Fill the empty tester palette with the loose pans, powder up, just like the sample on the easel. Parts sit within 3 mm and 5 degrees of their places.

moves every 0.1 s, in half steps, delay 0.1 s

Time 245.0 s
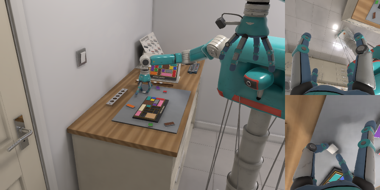C526 R507668619500600500583500444031t500478623i592500612m500522623r408500612e579608619 L576550410500600500431500572126t500573623i573500623m500427623r427500623e643523406

Rt500505500
Rt500505500m500494500
R500498500t500505500m500494500
Rt500505500m500494500
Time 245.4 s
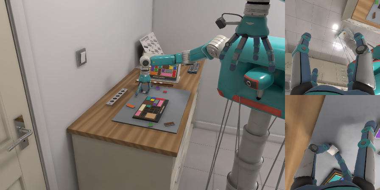C526 R507669619500600500583500444022t500482623i592500612m500518624r408500612e579608619 L576550410500600500431500572126t500573623i573500623m500427623r427500623e643523406

Rt500502499m500496498
Rt500505497i503500498m500491495r498500498
Ri501500500m500491495r499500500
Rt500505498i499500501m500491496r501500501
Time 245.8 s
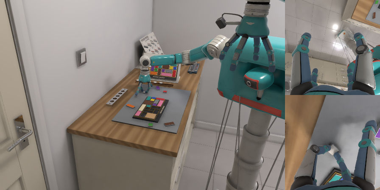C526 R507669619500600500583500444013t500486622i593500611m500513622r408500612e579608619 L576550410500600500431500572126t500573623i573500623m500427623r427500623e643523406

Rt500505498i496500503m500491496r502500502
R502498501t500506497i495500504m500490495r504500503
R502492501i495500503r505500504
R500484500i495500503r505500503
R500472500
